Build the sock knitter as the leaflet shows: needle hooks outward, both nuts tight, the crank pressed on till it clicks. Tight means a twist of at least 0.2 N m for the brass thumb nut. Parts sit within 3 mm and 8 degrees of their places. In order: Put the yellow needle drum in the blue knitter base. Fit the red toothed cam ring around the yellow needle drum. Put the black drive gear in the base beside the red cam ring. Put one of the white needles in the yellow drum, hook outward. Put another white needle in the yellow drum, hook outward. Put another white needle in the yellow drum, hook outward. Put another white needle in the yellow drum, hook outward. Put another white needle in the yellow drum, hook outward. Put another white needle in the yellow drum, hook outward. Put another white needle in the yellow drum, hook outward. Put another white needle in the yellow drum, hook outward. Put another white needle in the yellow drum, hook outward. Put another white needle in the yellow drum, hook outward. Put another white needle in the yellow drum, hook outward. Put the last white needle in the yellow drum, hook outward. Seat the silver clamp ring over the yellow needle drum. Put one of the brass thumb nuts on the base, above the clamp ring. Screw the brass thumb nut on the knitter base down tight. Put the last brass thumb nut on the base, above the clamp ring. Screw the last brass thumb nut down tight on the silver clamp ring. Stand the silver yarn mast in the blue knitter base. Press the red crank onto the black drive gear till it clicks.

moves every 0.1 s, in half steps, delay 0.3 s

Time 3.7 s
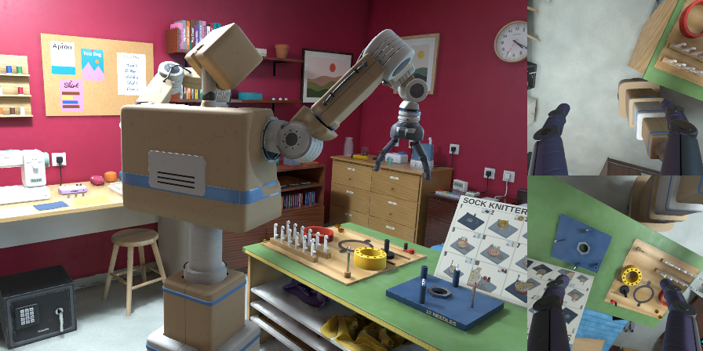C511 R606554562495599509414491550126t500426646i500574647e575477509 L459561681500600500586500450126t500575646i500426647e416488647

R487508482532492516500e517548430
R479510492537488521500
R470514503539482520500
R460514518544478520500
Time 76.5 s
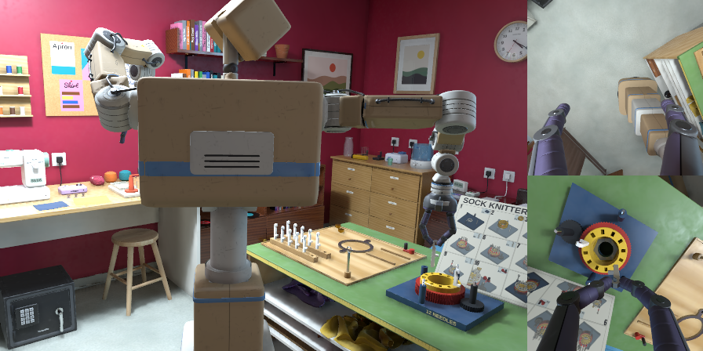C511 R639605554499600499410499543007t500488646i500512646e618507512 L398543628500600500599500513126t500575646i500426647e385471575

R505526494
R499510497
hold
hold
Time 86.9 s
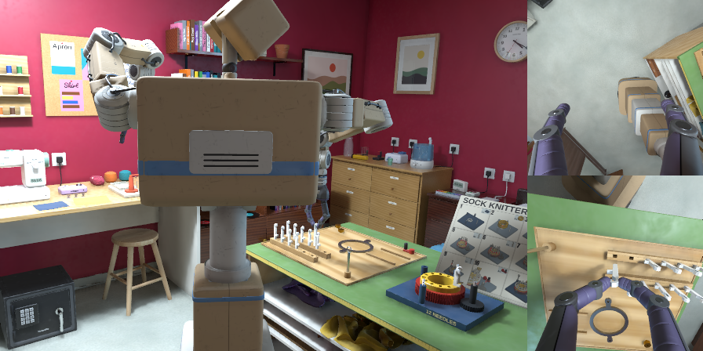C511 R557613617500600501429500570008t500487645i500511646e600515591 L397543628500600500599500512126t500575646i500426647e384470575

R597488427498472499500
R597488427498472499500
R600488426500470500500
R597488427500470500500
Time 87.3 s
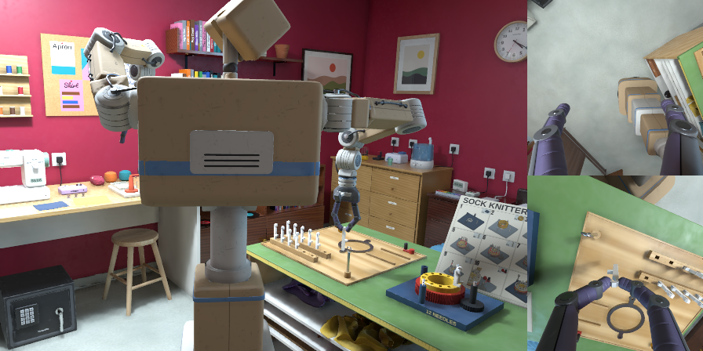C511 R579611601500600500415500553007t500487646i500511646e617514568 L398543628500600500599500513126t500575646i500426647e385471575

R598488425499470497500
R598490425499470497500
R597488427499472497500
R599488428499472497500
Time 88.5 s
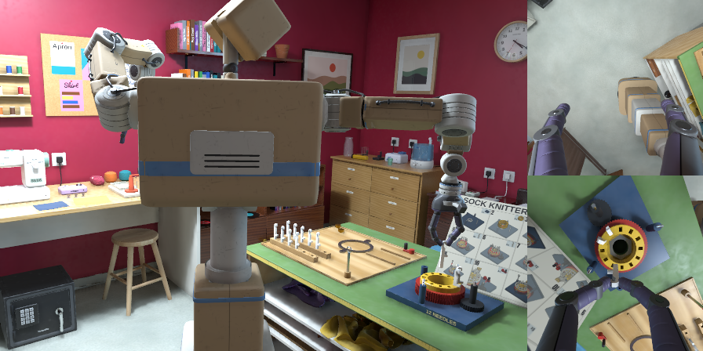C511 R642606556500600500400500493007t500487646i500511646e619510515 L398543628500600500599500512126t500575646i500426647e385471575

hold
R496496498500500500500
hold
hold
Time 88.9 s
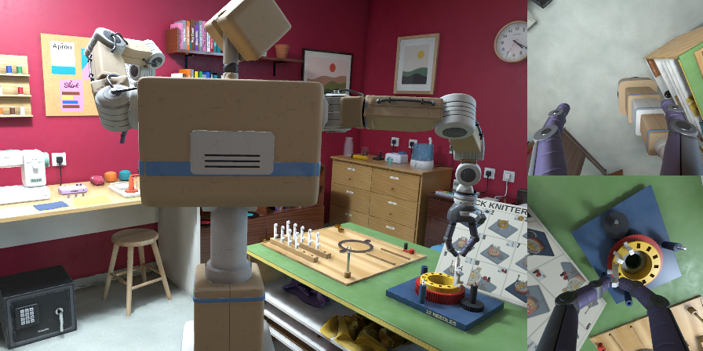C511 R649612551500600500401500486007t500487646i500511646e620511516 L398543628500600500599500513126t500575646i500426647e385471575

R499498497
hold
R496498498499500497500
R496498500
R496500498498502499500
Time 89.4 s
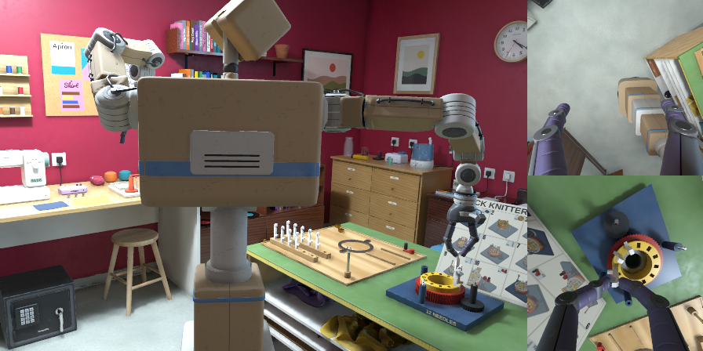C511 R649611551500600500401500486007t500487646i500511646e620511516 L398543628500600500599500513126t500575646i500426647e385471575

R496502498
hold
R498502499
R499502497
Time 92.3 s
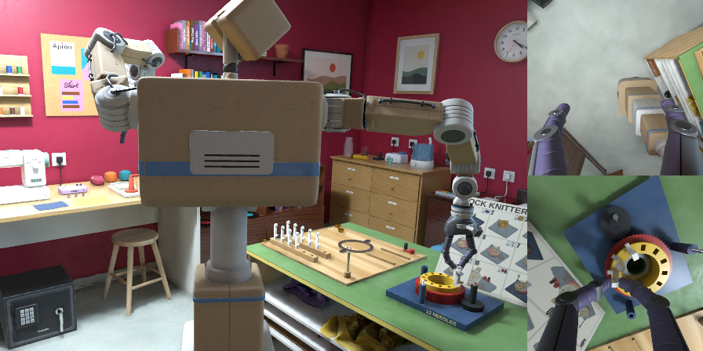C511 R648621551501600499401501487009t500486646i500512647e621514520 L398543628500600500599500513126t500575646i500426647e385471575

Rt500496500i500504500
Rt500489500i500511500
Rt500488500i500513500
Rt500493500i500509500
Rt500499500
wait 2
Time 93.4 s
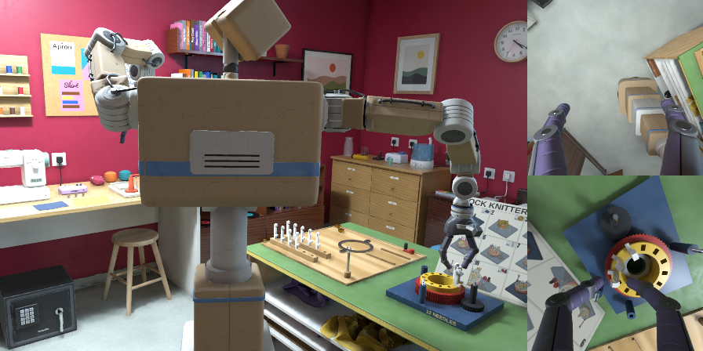C511 R648621551501600499401501487032t500476646i500524646e621514520 L398543628500600500599500513126t500575646i500426647e385471575

R432468558500458500500
R420490570499448502500
R414502578499444502500e513514551
R411504579499444502500e514516562
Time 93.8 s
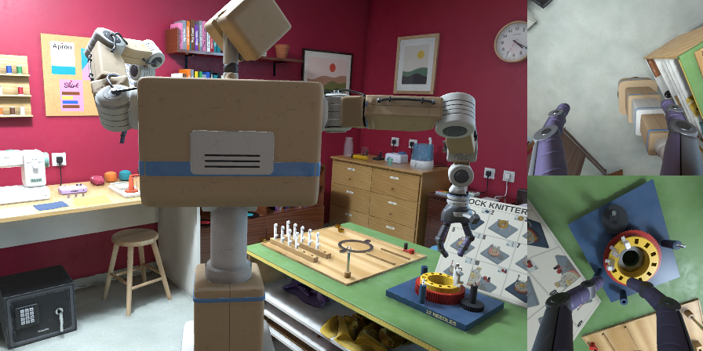C511 R642611557502600499404502473032t500476646i500524646e620509519 L398543628500600500599500513126t500575646i500426647e385471575

R412502577499444502500
R412504577501444503500
R409504578501442503500
R411504575500444500500
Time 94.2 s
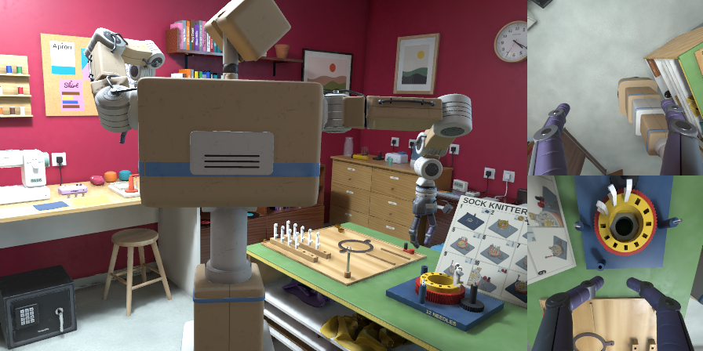C511 R624611574501600499423500436032t500476646i500524646e623512532 L398543628500600500599500513126t500575646i500426647e385471575

R413504576500444500500
R411504579501444503500
R414504577501446503500
R409502578502444501500
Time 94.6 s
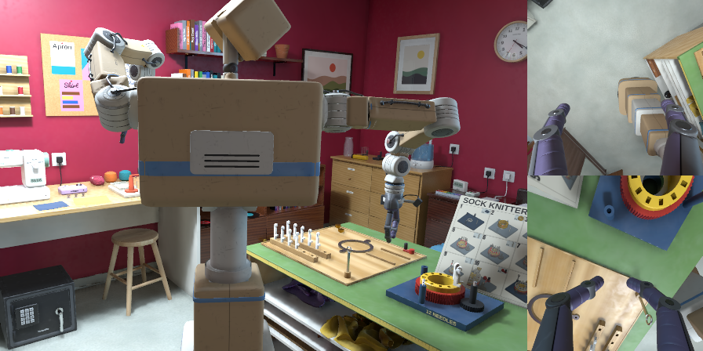C511 R607613589501600499452500412032t500476646i500524646e622514548 L398543628500600500599500513126t500575646i500426647e385471575

R412502577500444500500e442510607
R414504577500444500500e433506603
R413504576502444501500e426508593
R412504577502444501500e418510587
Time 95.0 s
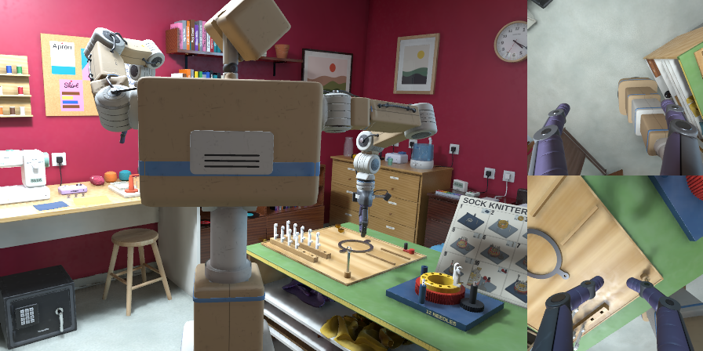C511 R585615609500600499499499400032t500476646i500524646e612518577 L398543628500600500599500513126t500575646i500426647e384470575

R417504571502448501500e418508574
R424508566503452499500e416508564
R444514548503466499500
R467522526502480501500
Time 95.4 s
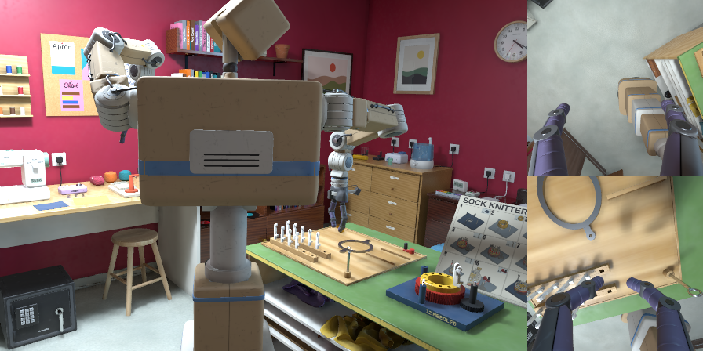C511 R566617627500600499541499409032t500476646i500524646e595520595 L398543628500600500599500512126t500575646i500426647e385471575

R488522507
R496510498502498501500
R501500498
hold
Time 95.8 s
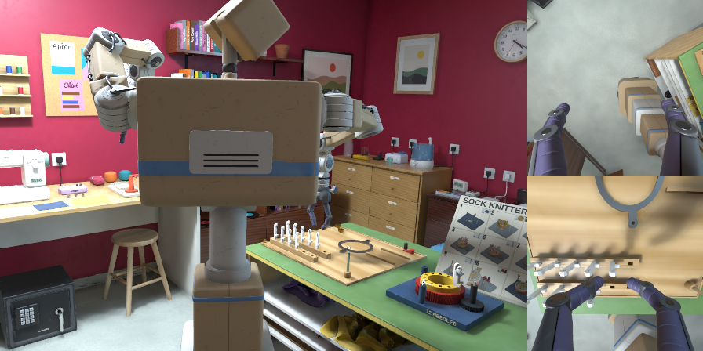C511 R556621636500600499560499420032t500476646i500524646e585522601 L397543628500600500599500512126t500575646i500426647e384470575

hold
R501506498t500505500i500495500
R503516499
R501522498t500505500
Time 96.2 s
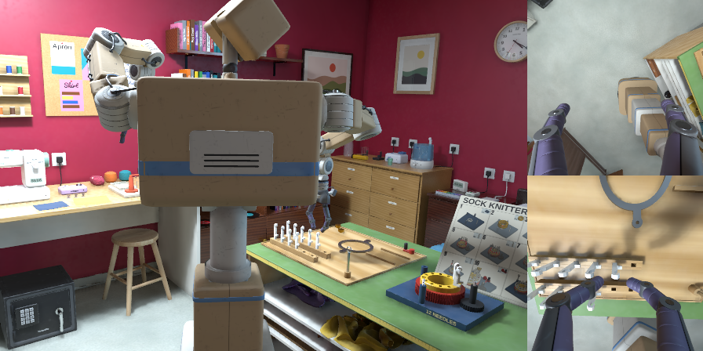C511 R556622636500600500560500420032t500476646i500524646e585523601 L398543628500600500599500513126t500575646i500426647e384470575

R499520497t500505500i500495500
R499510497t500505500i500495500
Rt500505500
Rt500505500i500495500
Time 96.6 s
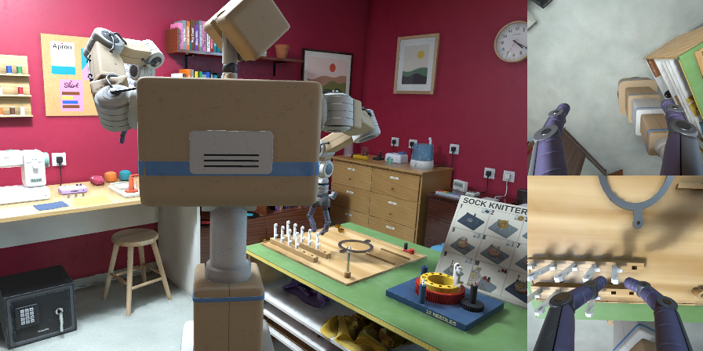C511 R556626637500600500560500420023t500480646i500520646e584525602 L397543628500600500599500513126t500575646i500426647e384470575

Rt500505500i500495500
Rt500505500
R499492497t500503498i500496498
R499470497t500507496i500488495
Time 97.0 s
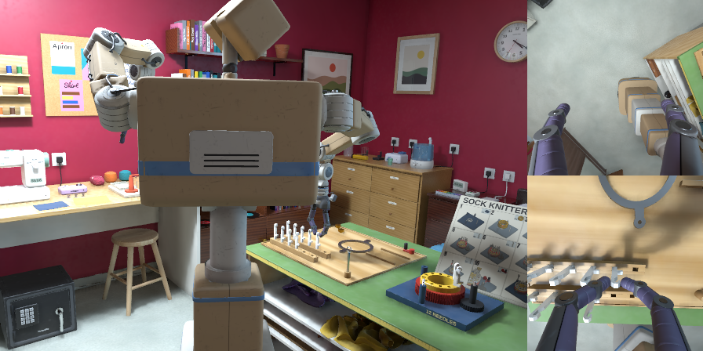C511 R556627637500600500560500420011t500487646i500515647e583526602 L398543628500600500599500513126t500575646i500426647e384470575

R503448495501506498500t500511494i500481491
R522438477500532500500t500512494i500481491
R542442458500564500500t500512495
R557460445500586500500i500482492
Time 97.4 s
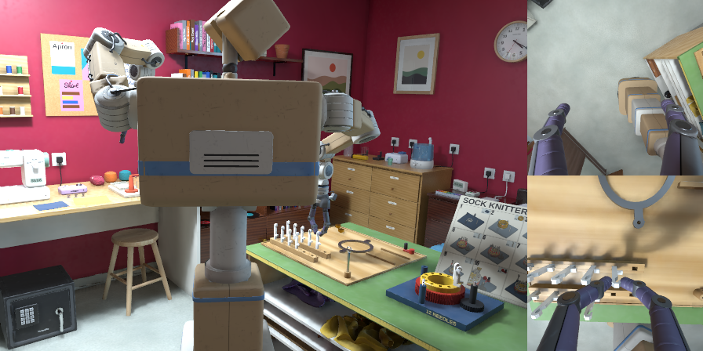C511 R556623637500600500560500420009t500488646i500513646e585522601 L398543628500600500599500513126t500575646i500426647e384470575

R567482439500598500500
R569492435499604502500
R570490434499608502500
R568490437497604501500e550490437
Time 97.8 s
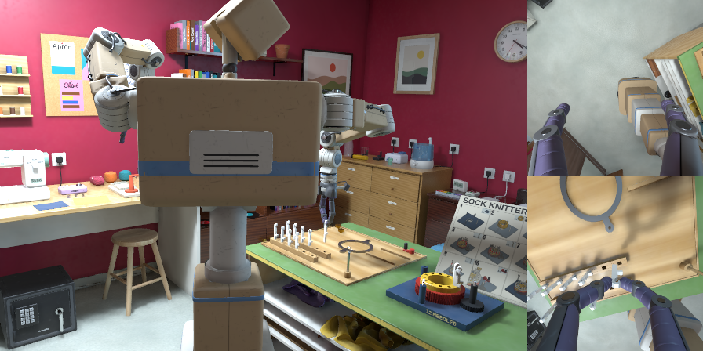C511 R566613628500600501513501401008t500489645i500513646e600519591 L398543628500600500599500513126t500575646i500426647e384470575

R569490435499606502500e545488435
R566490436500604500500
R566490436500602500500
R569490435499604502500
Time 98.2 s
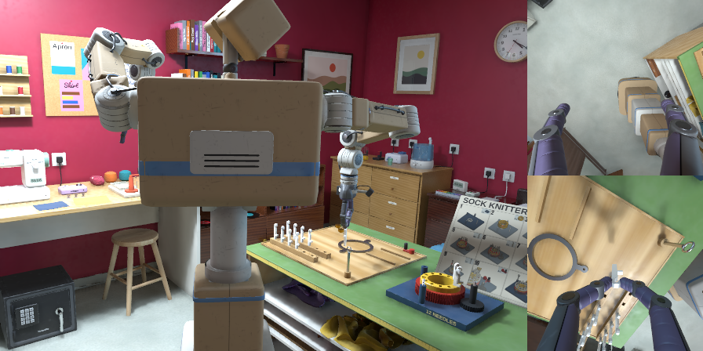C511 R582612614500600501437501423008t500489645i500513646e613518574 L398543628500600500599500513126t500575646i500426647e384470575

R568490437499604502500
R568490437500606500500
R566490436500604500500
R566490436499602502500e510488429
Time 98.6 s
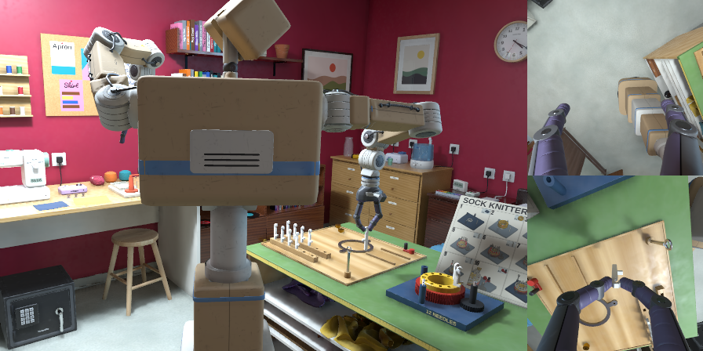C511 R597610600500600501400500491008t500489645i500513646e621515556 L398543628500600500599500513126t500575646i500426647e384470575

R569490435500606500500e506492427
R569490435500606500500e502492430
R569490435500604500500e498490439
R566490436500602500500e495494442
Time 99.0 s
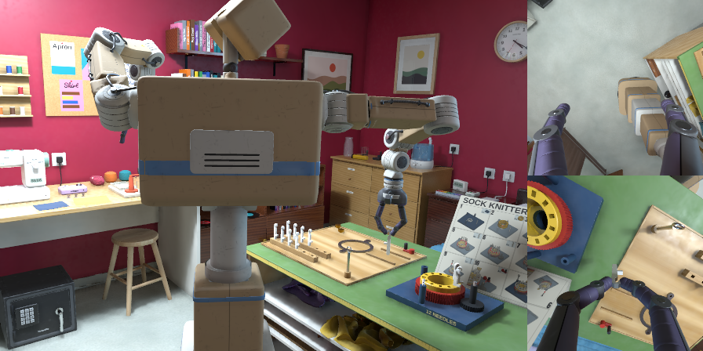C511 R612609587500600501424500565008t500489645i500513646e623511539 L398543628500600500599500513126t500575646i500426647e385471575

R566490436500604500500
R569490435500606500500
R568490437500602500500
R562496441500596500500e494510466
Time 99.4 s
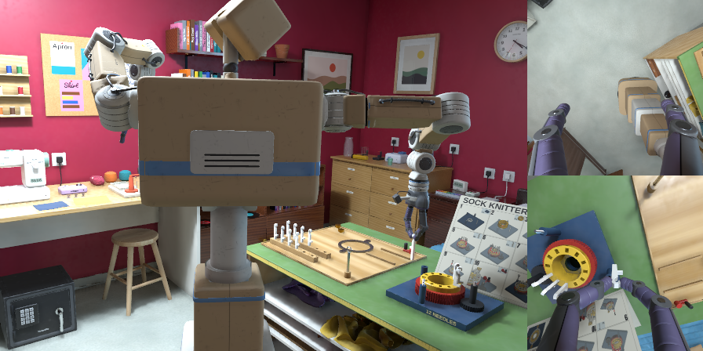C511 R626608575500600501483499598008t500489645i500513646e622510528 L398543628500600500599500513126t500575646i500426647e385471575

R556504447501588498500
R537518465501558498500
R516528481500528500500
R503518493500510500500
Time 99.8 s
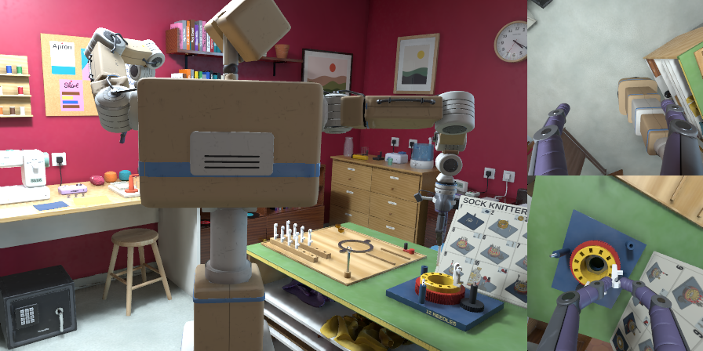C511 R642607560500600501564500577008t500489645i500513646e620511518 L398543628500600500599500513126t500575646i500426647e385471575

hold
hold
hold
R499498497501500498500
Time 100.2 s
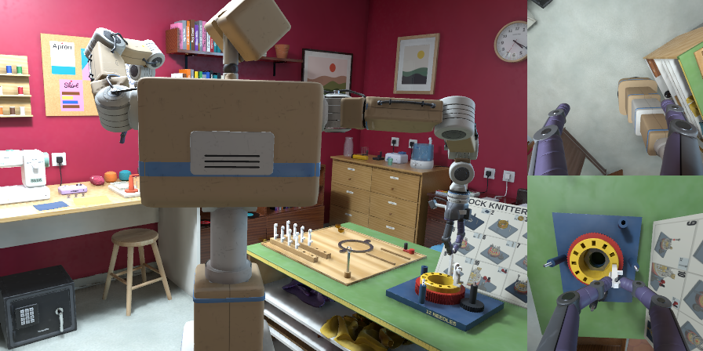C511 R646612556500600500579500562008t500489645i500513646e620512518 L398543628500600500599500513126t500575646i500426647e385471575

R498498499
R494496499
R494498499501498498500
hold
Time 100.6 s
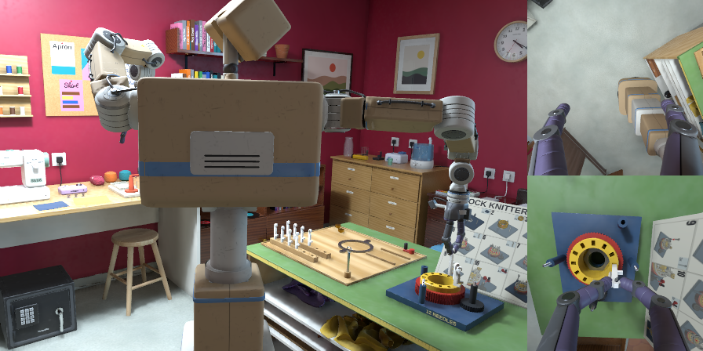C511 R646612556501600501579499562008t500489645i500513646e620512518 L398543628500600500599500513126t500575646i500426647e385471575

R499500497
R499502497
R496504498
R496502498
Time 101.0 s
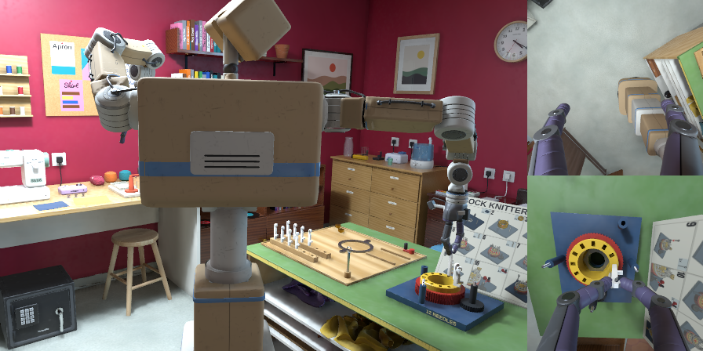C511 R646612557501600501578498562008t500489645i500513646e620512517 L398543628500600500599500513126t500575646i500426647e385471575

R499502497
R499506497
R499508497
R498508499
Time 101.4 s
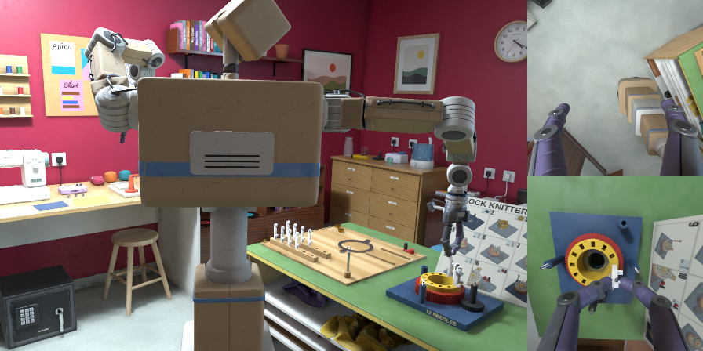C511 R646613557501600501578498562008t500489645i500513646e620513518 L398543628500600500599500513126t500575646i500426647e385471575

R496508498
R497506496
R499506497
R498508499
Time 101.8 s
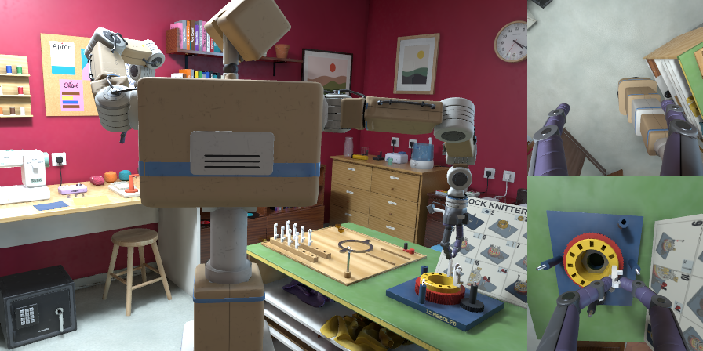C511 R646616557501600501578498562008t500489645i500513646e621514519 L398543628500600500599500513126t500575646i500426647e385471575

R498508499
R499506497
R499506497
R497508496
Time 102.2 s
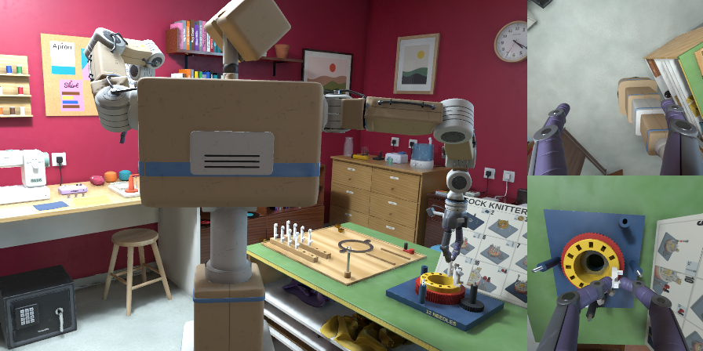C511 R646618557501600501578498563008t500489645i500513646e621515520 L398543628500600500599500513126t500575646i500426647e385471575

R497508496
R498504499
R498500499
hold
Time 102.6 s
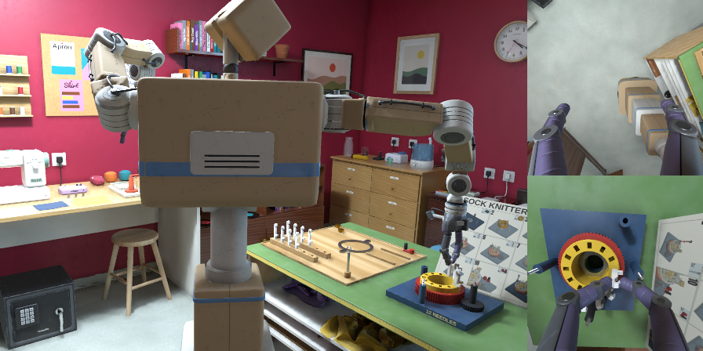C511 R646620556501600501578498562008t500489645i500513646e621515521 L398543628500600500599500513126t500575646i500426647e385471575

hold
Rt500507497i500489496
Rt500501499i500498499
Rt500498500i500502500
Rt500496500i500504500
Rt500491500i500508500
Rt500488500i500511500
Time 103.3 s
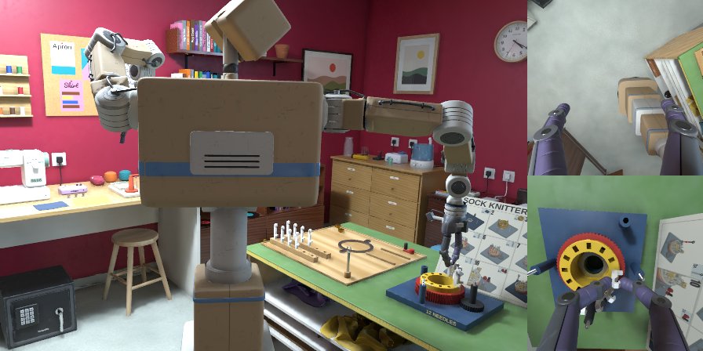C511 R646621557501600501578498562009t500488646i500514646e621516521 L398543628500600500599500513126t500575646i500426647e385471575

Rt500491500i500507500
hold
R499486497
R496462498
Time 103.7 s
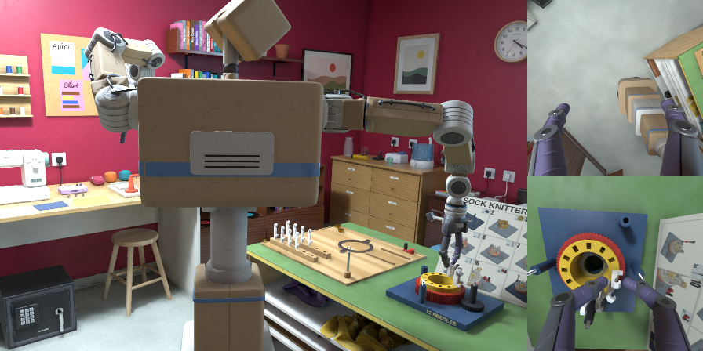C511 R646621557501600501578498562028t500478646i500522646e621516521 L398543628500600500599500513126t500575646i500426647e385471575

R482448509500494500500
R449458533500480500500
R417476558500466500500
R403492569500462500500
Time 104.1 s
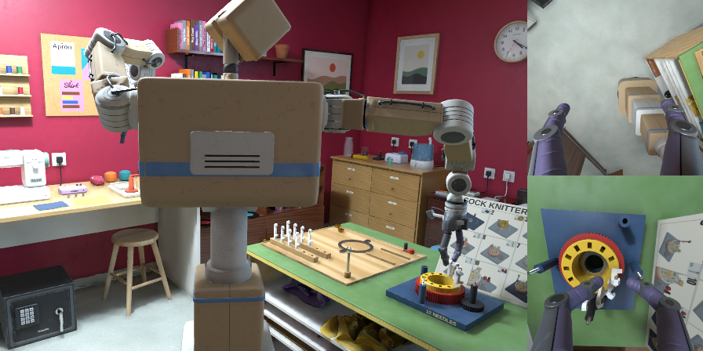C511 R645616557502600501578498563032t500475646i500524646e621513519 L398543628500600500599500513126t500575646i500426647e385471575

R397500571499460502500e512510559
R396502570499458502500e510512576
R398502569500458500500e508508586
R400500570500460500500e502508598
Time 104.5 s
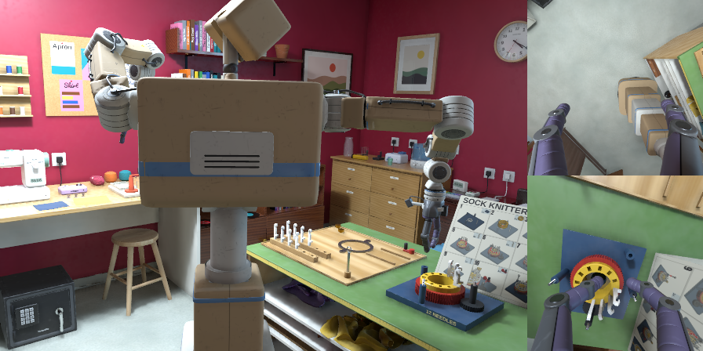C511 R627612570502600501560498580032t500475646i500524646e622513526 L398543628500600500599500513126t500575646i500426647e385471575

R398500569499460502500
R398502569499460502500
R400502570499460502500
R397500571500458500500
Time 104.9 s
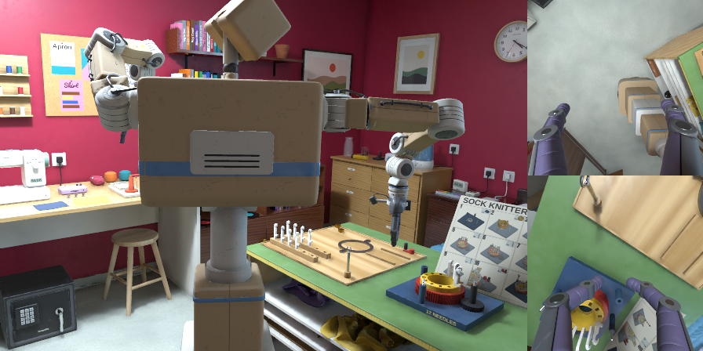C511 R605613586502600501532498595032t500475646i500524646e622515547 L398543628500600500599500513126t500575646i500426647e385471575

R398500569500458500500e444504622
R400502570499460502500e435500613
R399500571499460502500
R397500571500460500500
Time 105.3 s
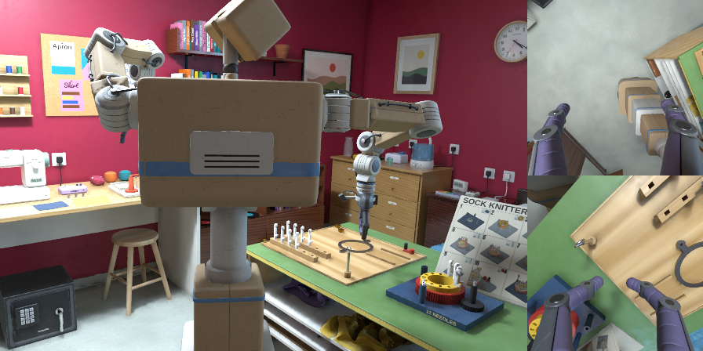C511 R583615602501600500501500600032t500475646i500524646e614516574 L398543628500600500599500513126t500575646i500426647e385471575

R398502569502460501500
R399502567502458501500
R402502566500460500500
R412504560500464500500e399502554
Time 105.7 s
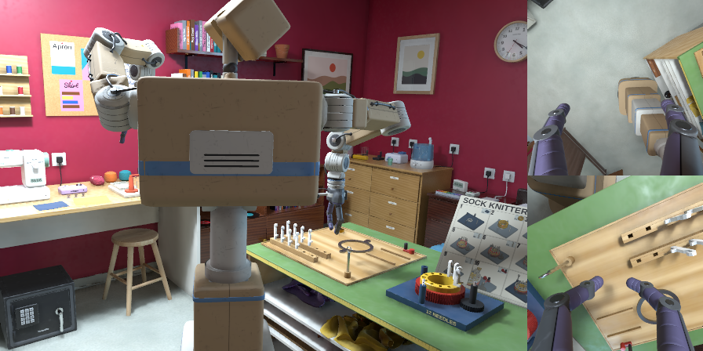C511 R564615616501600500474501597032t500475646i500524646e601517591 L398543628500600500599500513126t500575646i500426647e385471575

R428510548502472501500
R454520531502482501500
R479526512502490501500
R495514502
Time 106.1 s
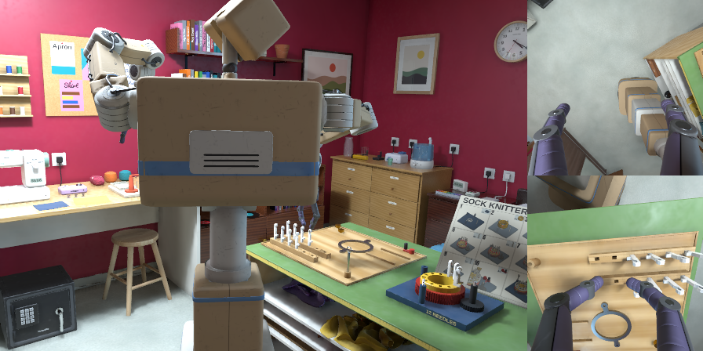C511 R541617632501600499444501583032t500475646i500524646e575519606 L397543628500600500599500512126t500575646i500426647e384470575

hold
hold
hold
R502506496t500504500i500496500
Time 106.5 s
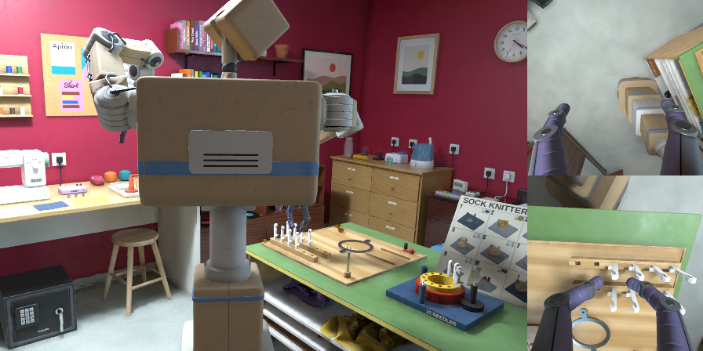C511 R536622635500600500439500579032t500475646i500524646e571521607 L397543628500600500599500512126t500575646i500426647e384470575

R502518496
R502522496
R502520496t500504500i500496500
R499510497t500504500i500496500
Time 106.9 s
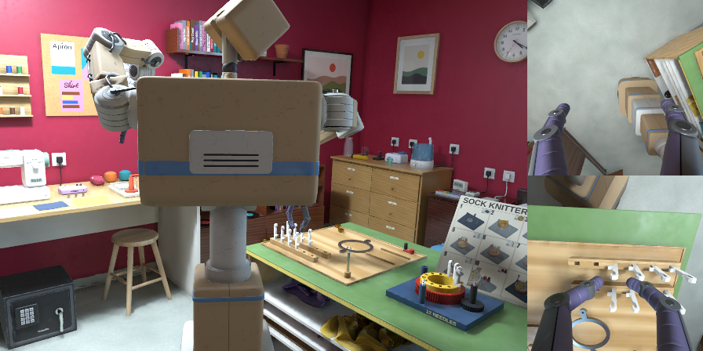C511 R537623635500600500439500579029t500477646i500522646e571523607 L397543628500600500599500513126t500575646i500426647e384470575

R499502497
Rt500504500i500496500
Rt500504501i500496501
hold
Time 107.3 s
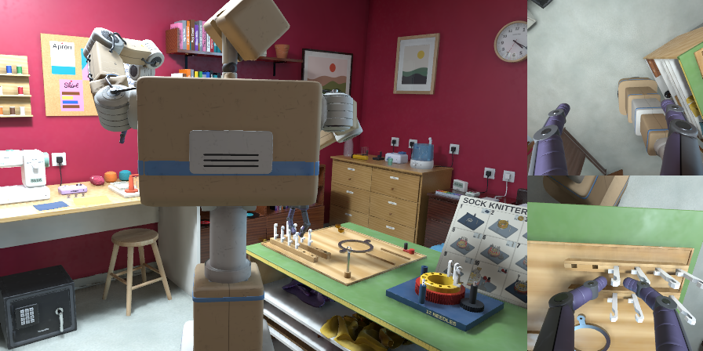C511 R537627635500600500439500579019t500482646i500518646e570525607 L397543628500600500599500513126t500575646i500426647e384470575

R501492498t500504500i500496500
R501470498t500506500i500494500
R505446494500498500500t500502499i500498499
R527438475500484500500t500505497i500491496
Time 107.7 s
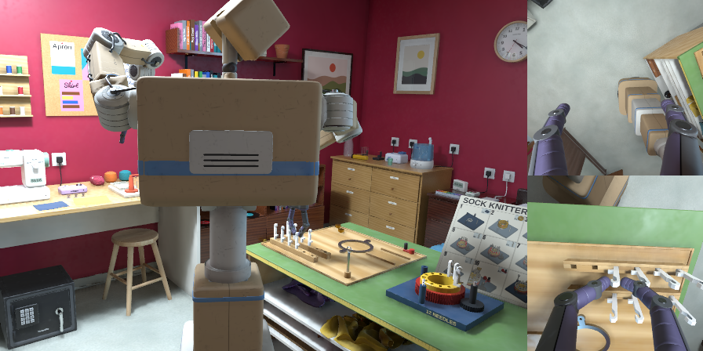C511 R537627635500600500439500579012t500486646i500514647e570525607 L397543628500600500599500513126t500575646i500426647e384470575

R556442458500468500500t500510495i500483492
R579462442500454500500t500513494i500479490e582460464
R595480430498446499500i500481491
R601488424498442499500
